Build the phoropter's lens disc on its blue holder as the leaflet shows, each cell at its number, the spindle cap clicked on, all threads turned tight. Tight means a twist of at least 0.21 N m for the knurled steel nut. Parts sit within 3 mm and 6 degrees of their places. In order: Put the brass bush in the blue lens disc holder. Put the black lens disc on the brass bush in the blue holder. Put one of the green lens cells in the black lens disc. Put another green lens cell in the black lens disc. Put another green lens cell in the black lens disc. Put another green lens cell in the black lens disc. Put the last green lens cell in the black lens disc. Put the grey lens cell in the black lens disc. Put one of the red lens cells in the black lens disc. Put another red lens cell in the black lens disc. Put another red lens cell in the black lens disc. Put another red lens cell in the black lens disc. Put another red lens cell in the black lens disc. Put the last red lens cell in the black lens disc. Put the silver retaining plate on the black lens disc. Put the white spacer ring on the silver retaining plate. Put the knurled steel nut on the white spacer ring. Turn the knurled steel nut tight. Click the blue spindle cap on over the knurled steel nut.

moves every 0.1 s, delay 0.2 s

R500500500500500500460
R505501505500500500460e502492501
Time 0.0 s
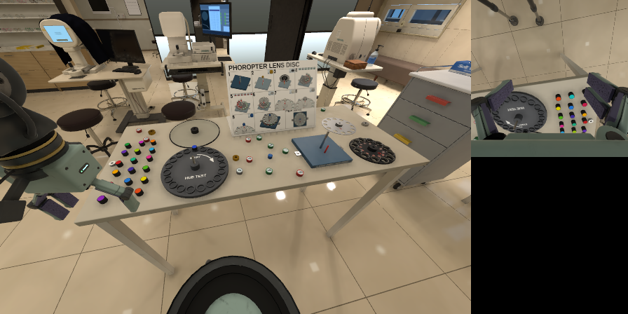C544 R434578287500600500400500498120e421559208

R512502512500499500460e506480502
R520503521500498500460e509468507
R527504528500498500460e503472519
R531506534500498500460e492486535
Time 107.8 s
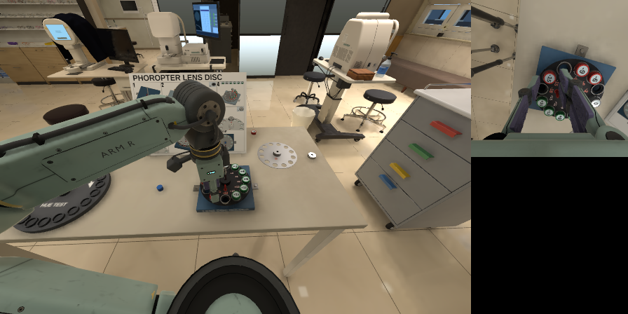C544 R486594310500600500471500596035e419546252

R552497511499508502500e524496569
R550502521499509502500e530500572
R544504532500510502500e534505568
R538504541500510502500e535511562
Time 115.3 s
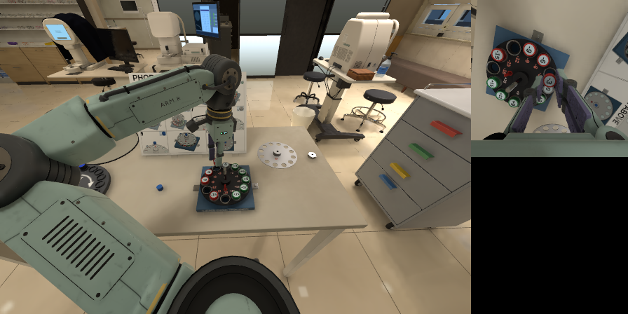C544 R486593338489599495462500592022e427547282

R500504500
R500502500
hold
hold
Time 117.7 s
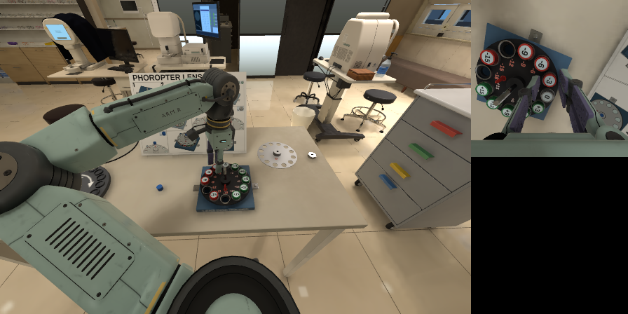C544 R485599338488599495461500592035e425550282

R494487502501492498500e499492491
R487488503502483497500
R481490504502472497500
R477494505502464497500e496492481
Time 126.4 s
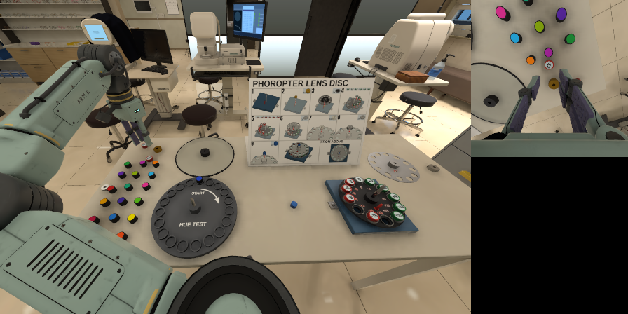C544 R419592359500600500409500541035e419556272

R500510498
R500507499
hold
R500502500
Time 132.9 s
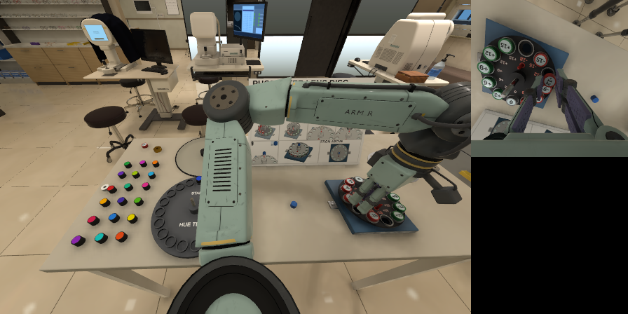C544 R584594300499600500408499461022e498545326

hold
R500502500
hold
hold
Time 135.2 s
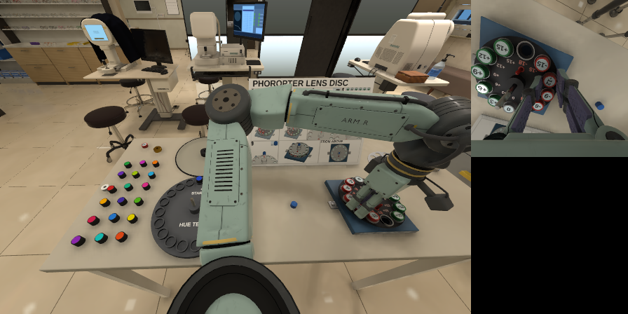C544 R585599300500600500408500460029e499547327

hold
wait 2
R496491501500502500500
R490482504500505500500
R477482510500508500500
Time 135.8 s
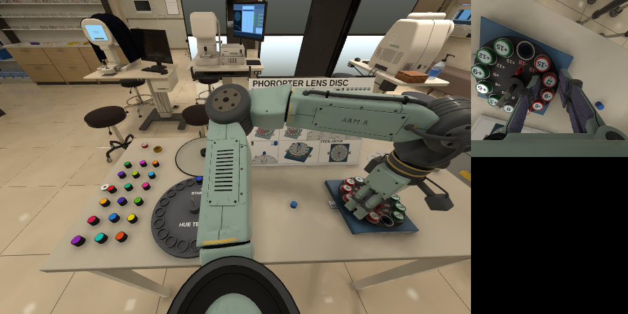C544 R585599300500600500408500461035e499547327

R464487516500510500500e462504498
R455492519500511500500
R452494520500512501500
R449496522500513501500
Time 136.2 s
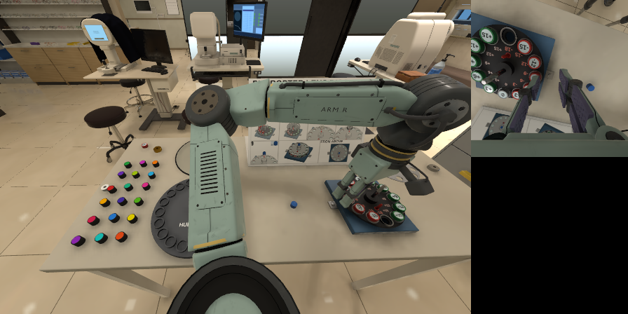C544 R573592305501600500404501472035e489548326

R449497522500512501500e450512487
R450498522500512501500e447501478
R450498521500512501500e449496472
R450498521500513501500e451495468
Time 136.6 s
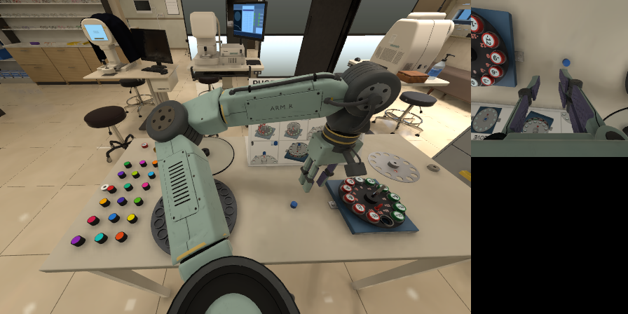C544 R552590314501600500401501490035e468554323

R451499521500513501500e457499469
R450499521500512501500e460501468
R450500521500512501500e464501467
R449500522500512501500e467498464
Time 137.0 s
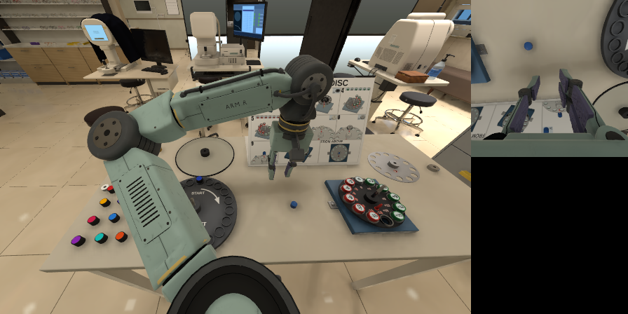C544 R531589323501600500400501509035e447554311

R450500522500513501500e472494463
R450500522500513500500e476497466
R450501521500513500500e480498469
R450501521501512501500e483500472
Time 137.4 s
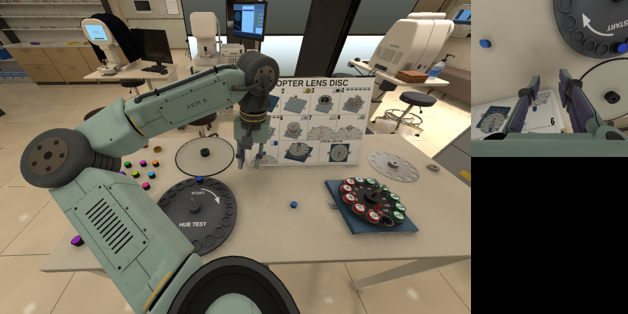C544 R509589333500600500404500527035e432553296

R449501522501512501500e486504477
R451501521500512501500e490499479
R451502521500513501500e491500482
R450502521501513501500e493498484
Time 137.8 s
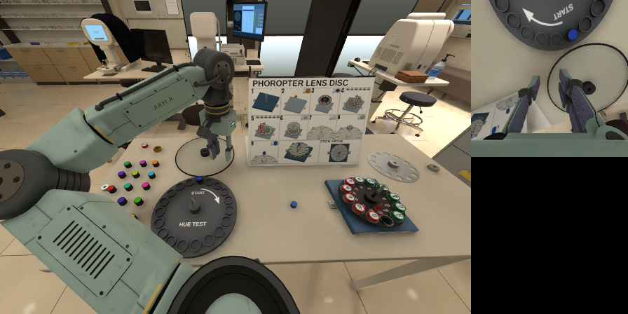C544 R487590342501600500410501544035e424554284

R450503522501513501500e495498487
R450502522501512501500e496501491
R452502521500512500500e497507498
R451503521500513501500e498507501
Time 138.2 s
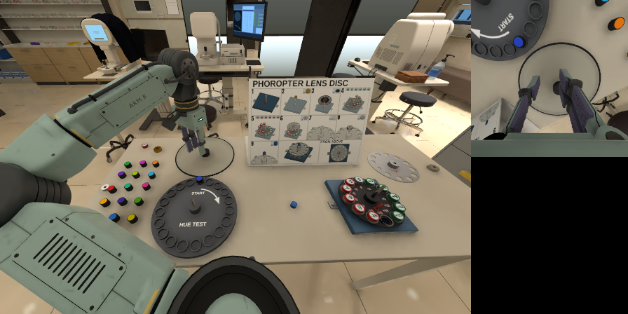C544 R466591351500600500420500560035e421554277

R451504522501513501500e501497500
R450505522501513501500e503494503
R449504523501512501500e503501508
R450505523501512501500e503507514
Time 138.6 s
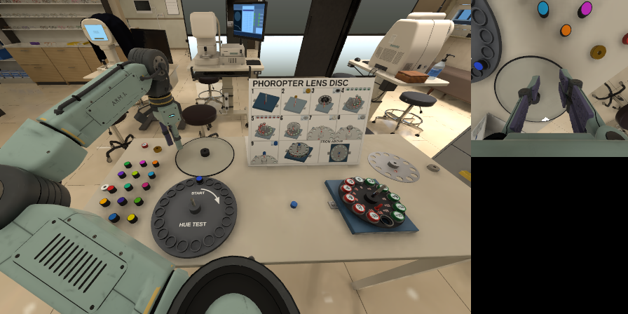C544 R445592360501600500433501574035e421555276

R451506522501513501500e504509517
R453507522501513501500e507507519
R454509522500512501500e510507522
R460509519500511501500e511505522
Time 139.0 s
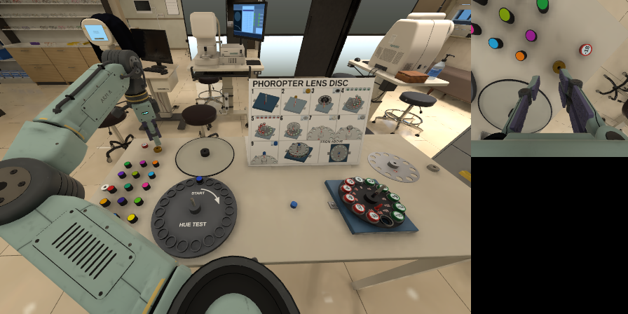C544 R423594369501600500448501585035e422557281

R466510516501509501500
R478510511501507501500
R488510507501505501500
R496508505
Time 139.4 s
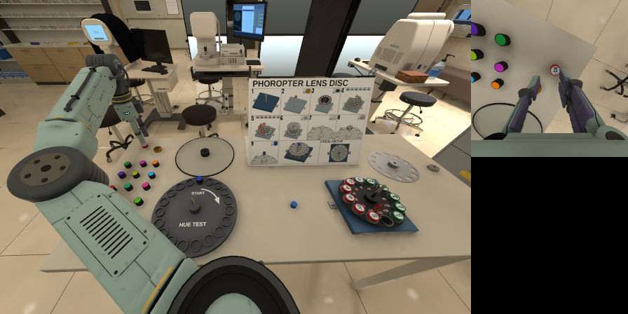C544 R406598376501600499460501592035e427560291

R499506503
R501504501
hold
hold
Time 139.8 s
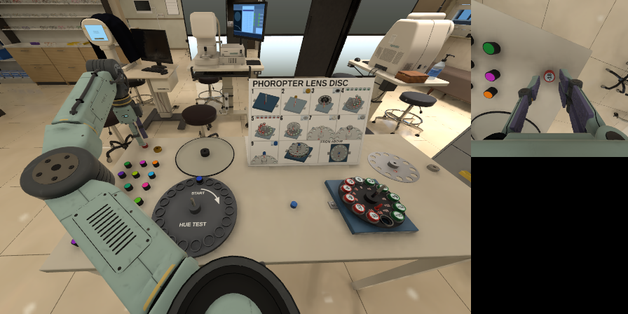C544 R404601378500600500464500593035e427562293

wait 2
R501505501
R501510501
R500512500
R499510500
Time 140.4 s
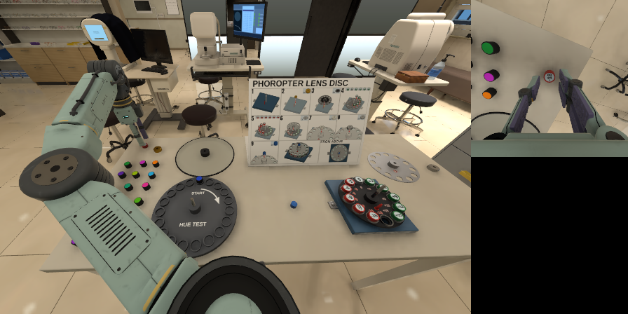C544 R405602378500600500464500593035e427563293

R500506500
R500504500
hold
hold
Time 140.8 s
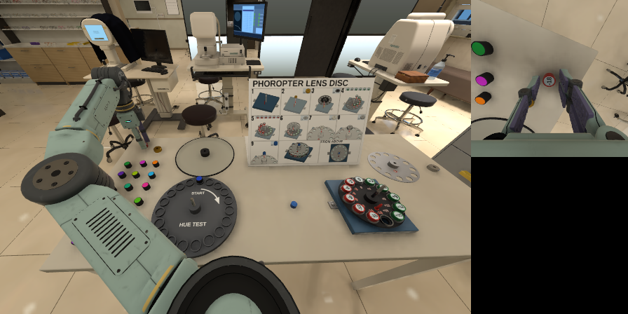C544 R405606378500600500463500593035e426565292

hold
R501500500500500500480
hold
R500500500
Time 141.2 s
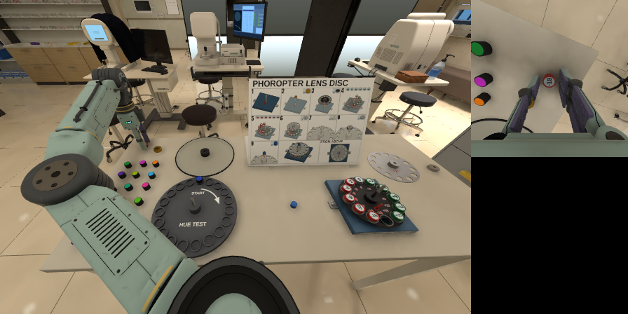C544 R405607378500600500463500593035e426565292

hold
hold
hold
hold
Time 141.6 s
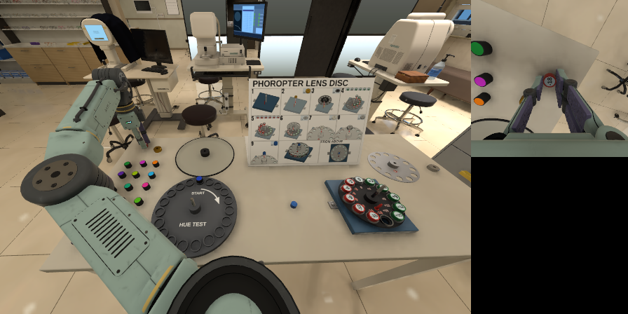C544 R405607378500600500463500593022e426565292

R500500500500500500490
hold
hold
hold
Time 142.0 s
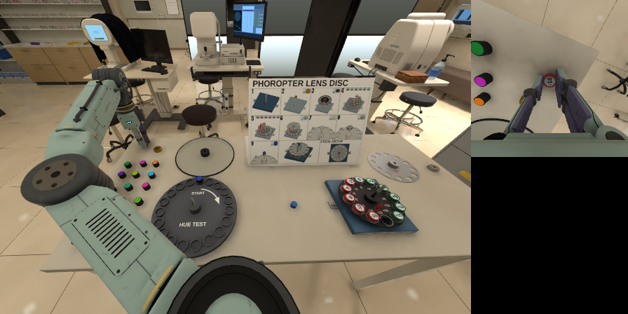C544 R405607378500600500463500593022e426565292

hold
R503490499
R508480496e501487497
R522478489e495486486
R535484482e489491477
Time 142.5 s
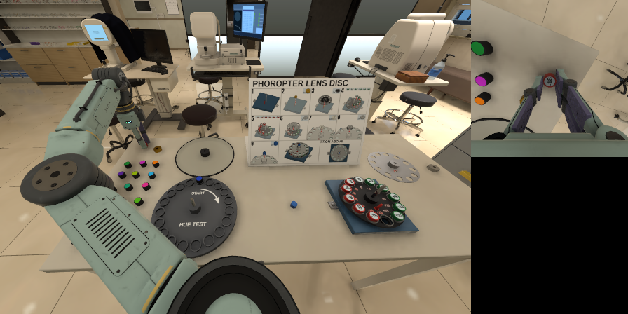C544 R405606377500600500463500593022e426565292

R543489477e488493475
R548490475e490494476
R550492474e492495479
R550493474e494495483
